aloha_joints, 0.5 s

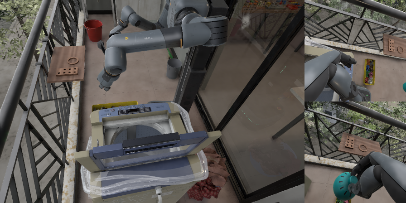R joints 8 13 -37 126 1 -99 58, 461 -47 1039, -13 26 -96, 97 -18 -17, 17, tips 16 28 123, 25 63 125, 6 61 124, -14 43 56. L joints 48 120 -58 108 141 -62 46, 442 420 1195, -19 -80 -57, -65 -34 68, 96, tips 17 11 122, 29 -103 124, 6 -105 125, -18 -105 121. Torso joints 796. Base. Camera 329 1046 1770, -10 -63 -77, -100 4 9
[0.834, 2.096, -1.018, 1.887, 2.462, -1.090, 0.797, 1.00, 0.017, 0.011, 0.122, 0.029, -0.103, 0.124, 0.006, -0.105, 0.125, -0.018, -0.105, 0.121, 0.148, 0.228, -0.644, 2.202, 0.017, -1.722, 1.020, 0.18, 0.016, 0.028, 0.123, 0.025, 0.063, 0.125, 0.006, 0.061, 0.124, -0.014, 0.043, 0.056, 0.796, 0.000, 0.000, 0.000]

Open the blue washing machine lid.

[0.826, 1.797, -1.059, 1.815, 2.580, -1.021, 0.532, 1.00, 0.017, 0.011, 0.123, 0.029, -0.105, 0.124, 0.006, -0.105, 0.125, -0.018, -0.105, 0.121, 0.234, 0.227, -0.748, 2.153, 0.092, -1.696, 1.181, 0.02, 0.018, 0.047, 0.118, 0.024, 0.054, 0.122, 0.006, 0.052, 0.120, -0.013, 0.042, 0.057, 0.795, 0.000, 0.000, 0.000]
